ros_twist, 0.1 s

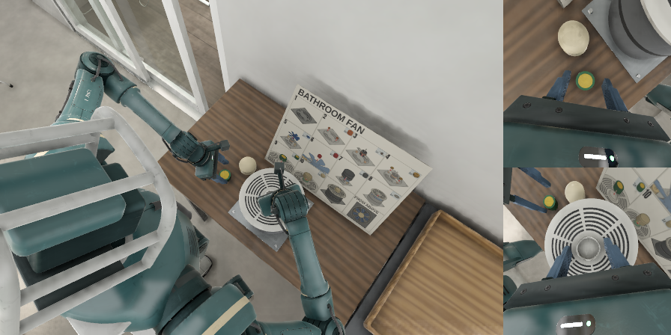R 374 -49 141, 16 42 -89, 93 -36 -1, 60. L 339 138 51, 29 -30 -91, -71 -70 0, 59. Base. Camera 155 -243 1051, 24 30 -92, 73 -68 -4

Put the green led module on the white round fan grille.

right_twist: {linear: {x: 0.012, y: -0.136, z: 0.060}, angular: {x: 0.04, y: -0.04, z: -0.59}}
right_gripper: {position: 0.060}
left_twist: {linear: {x: 0.001, y: -0.002, z: -0.066}, angular: {x: 0.00, y: 0.00, z: 0.00}}
left_gripper: {position: 0.059}
cmd_vel: {linear: {x: 0.000, y: 0.000}, angular: {z: 0.00}}
